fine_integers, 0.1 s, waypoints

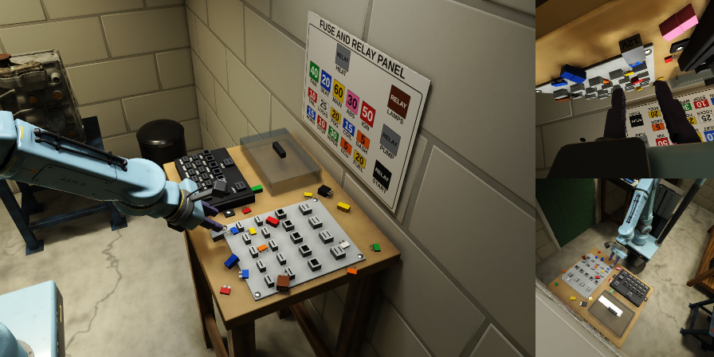R 558 15 912, 67 -1 -75, 11 99 9, 33. Base. Camera 425 -567 1509, 31 71 -63, 92 -40 0
55844,1481,91172,1731,24077,576,3267,0,0,0

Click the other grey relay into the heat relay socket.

55790,1240,90071,121,23615,61,3266,95,-8,0
